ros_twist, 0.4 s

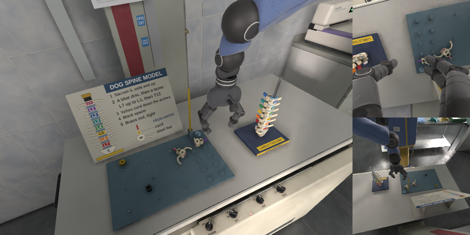R 630 -132 144, 2 2 -100, 32 95 2, 68, tips 0 -46 176, 15 44 178, -15 44 178. Base. Camera 264 183 616, 69 -27 -67, -44 -89 -9

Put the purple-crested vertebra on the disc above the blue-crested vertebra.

twist: {linear: {x: 0.054, y: 0.070, z: -0.134}, angular: {x: 0.01, y: -0.03, z: -0.04}}
gripper: {position: 0.070}
thumb: {thumb_x: 0.000, thumb_y: 0.000, thumb_z: 0.000}
index: {index_x: 0.000, index_y: 0.000, index_z: 0.000}
middle: {middle_x: 0.000, middle_y: 0.000, middle_z: 0.000}
cmd_vel: {linear: {x: 0.000, y: 0.000}, angular: {z: 0.000}}
